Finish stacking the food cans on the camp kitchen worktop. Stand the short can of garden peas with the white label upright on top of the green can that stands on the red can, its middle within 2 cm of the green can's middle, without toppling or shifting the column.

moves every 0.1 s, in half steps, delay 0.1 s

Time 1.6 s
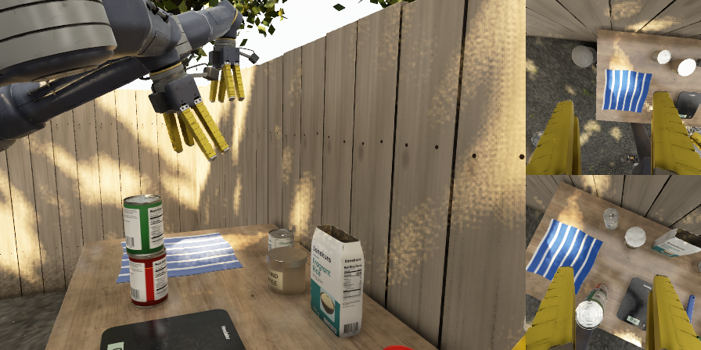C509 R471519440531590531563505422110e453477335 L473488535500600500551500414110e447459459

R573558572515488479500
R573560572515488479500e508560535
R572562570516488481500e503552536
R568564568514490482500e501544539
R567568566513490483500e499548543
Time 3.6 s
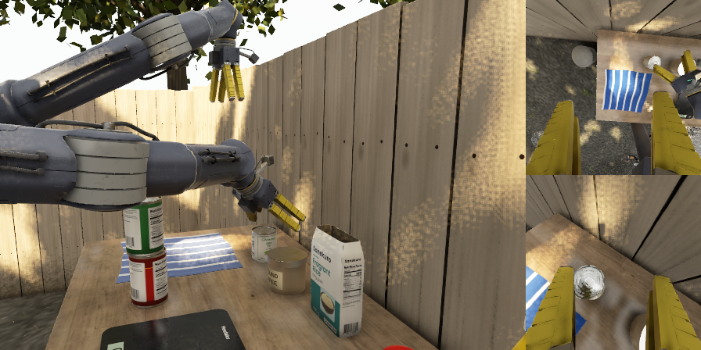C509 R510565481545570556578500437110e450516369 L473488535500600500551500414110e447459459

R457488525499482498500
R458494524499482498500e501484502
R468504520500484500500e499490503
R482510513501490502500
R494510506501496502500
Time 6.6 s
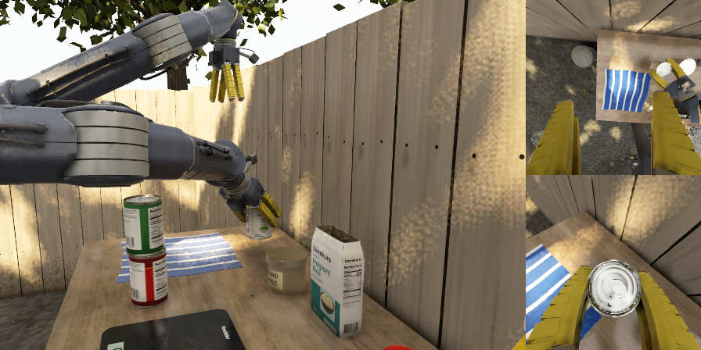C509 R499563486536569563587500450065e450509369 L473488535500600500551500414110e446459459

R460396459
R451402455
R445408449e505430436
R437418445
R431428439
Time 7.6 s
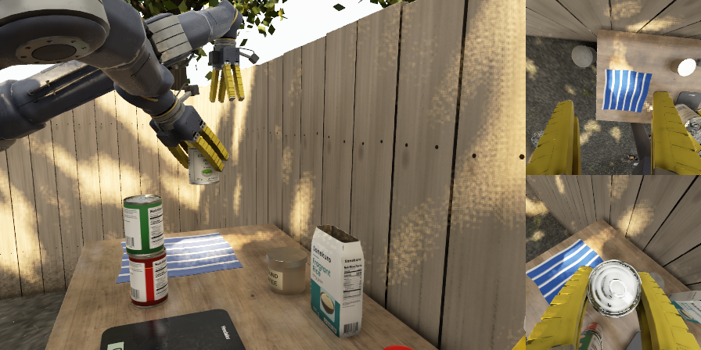C509 R467524456536569562586500450065e452473335 L473488535500600500551500414110e446459459

R413484425
R414494426
R423502433
R440514450498500501500
R460520466
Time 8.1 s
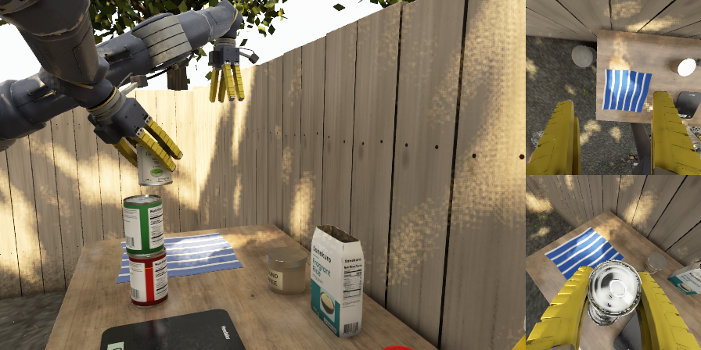C509 R446522437536569562586500450065e448465320 L473488535500600500551500414110e446459459

R479520482
R494512494
hold
R500500500
hold
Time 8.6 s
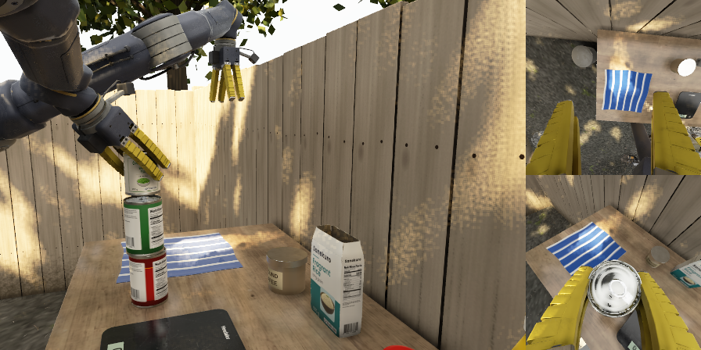C509 R442526434536570562586500450065e448467317 L473488535500600500551500414110e447459459

hold
R500500500
R500504500
R500508500
R498510501
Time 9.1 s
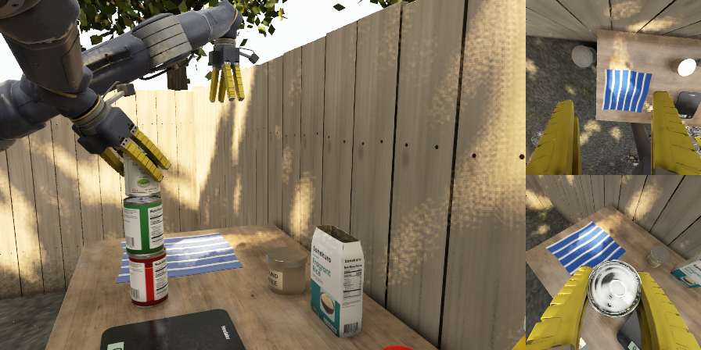C509 R442526434536570562586500450065e448467317 L473488535500600500551500414110e447459459

R497510499
R497508499
R500506500
R500504500
R500498500
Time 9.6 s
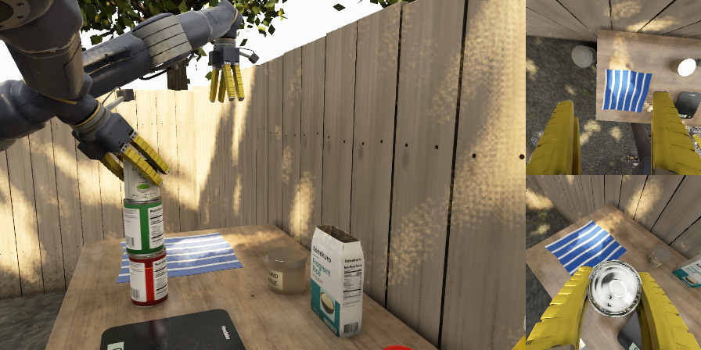C509 R442528434536570562587500450065e449469318 L473488535500600500551500414110e447459459

hold
hold
hold
hold
hold
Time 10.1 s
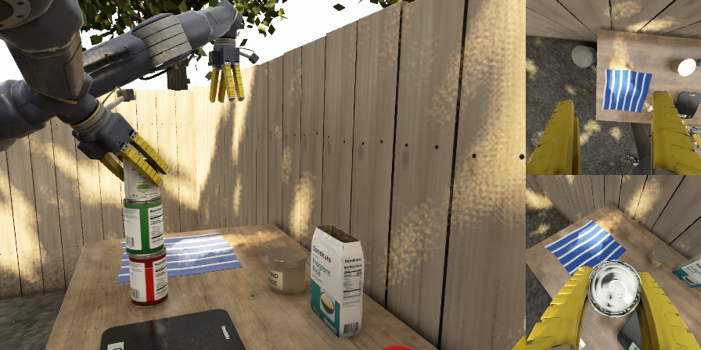C509 R442528434536570562586500450065e449469318 L473488535500600500551500414110e447459459

R500500500500500500527
hold
hold
hold
hold
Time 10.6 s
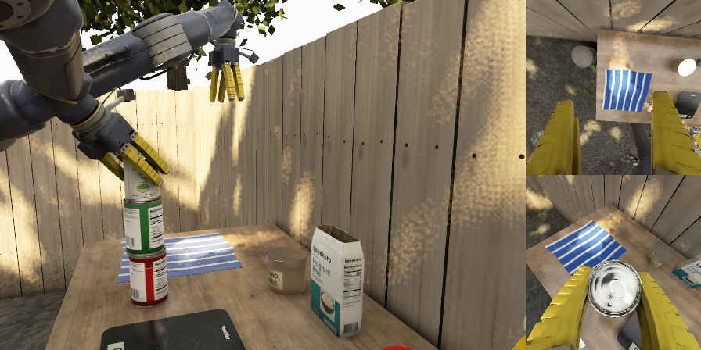C509 R442528434536570562586500450069e449469318 L473488535500600500551500414110e447459459

hold
hold
hold
R500500500500500500517
R497488495
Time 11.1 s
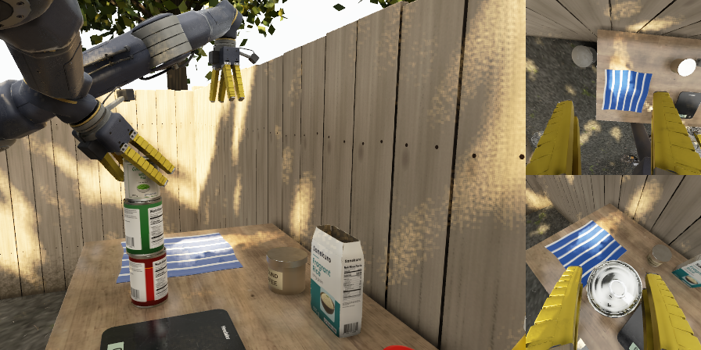C509 R442528434536570562586500450095e449469318 L473488535500600500551500414110e447459459

R494472490
R488446481
R484426475
R482410471
R482404471
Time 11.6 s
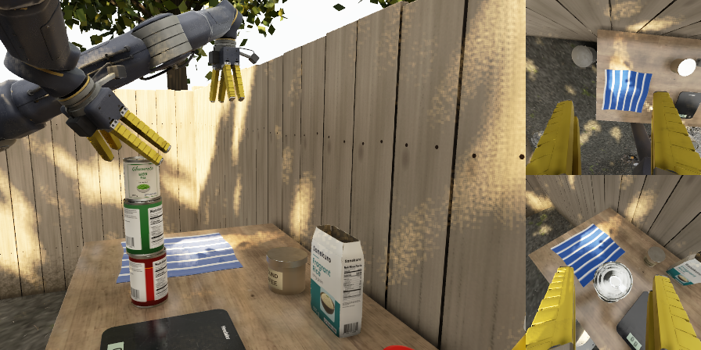C509 R439516430536570562586500450110e445461313 L473488535500600500551500414110e446459459

R485408476
R490418485
R496436493
R499454498
R500478500
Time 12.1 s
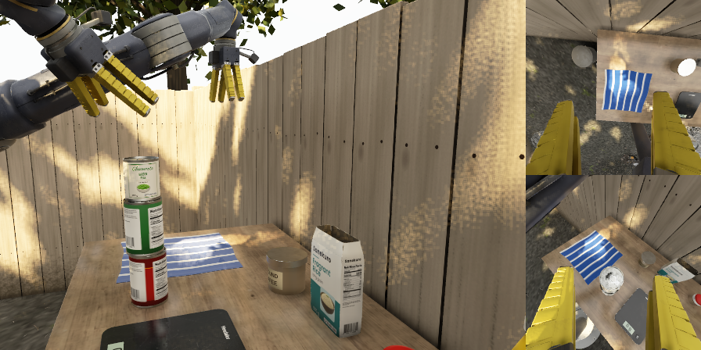C509 R436495425536570562586500450110e436447305 L473488535500600500551500414110e446459459

R501492502
hold
hold
hold
hold
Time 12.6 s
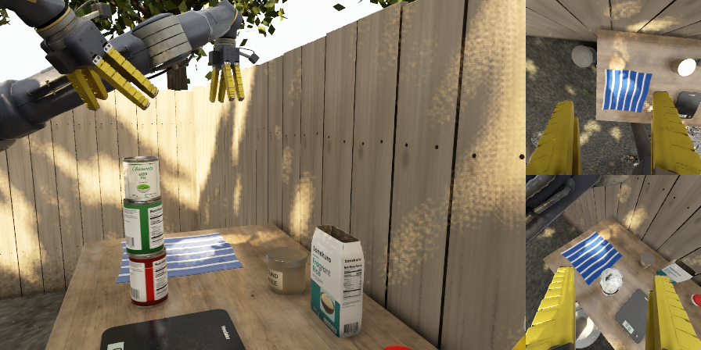C509 R436493425536570562586500450110e435446305 L473488535500600500551500414110e447459459

hold
hold
hold
hold
hold
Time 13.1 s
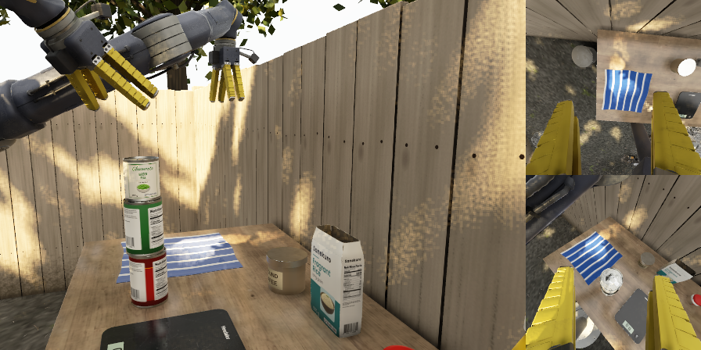C509 R437493425536570562586500450110e435446305 L473488535500600500551500414110e447459459

hold
hold
hold
hold
hold
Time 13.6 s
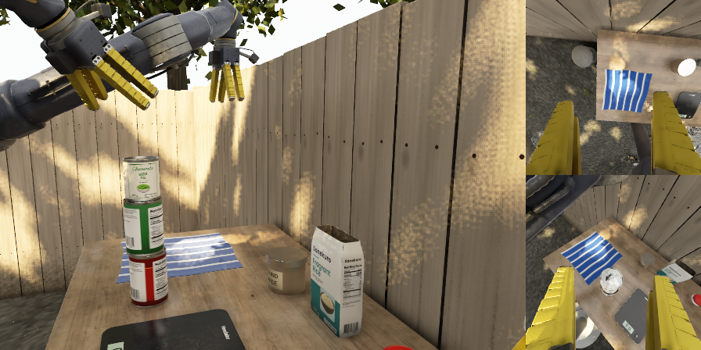C509 R436493425536570562586500450110e435446305 L473488535500600500551500414110e447459459

hold
hold
hold
hold
hold
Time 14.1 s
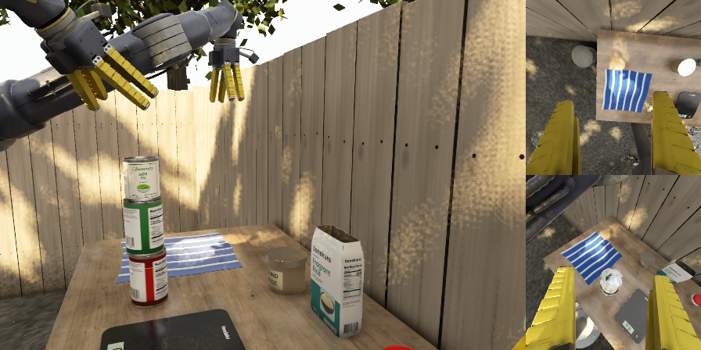C509 R437493425536570562586500450110e435446305 L473488535500600500551500414110e447459459

done
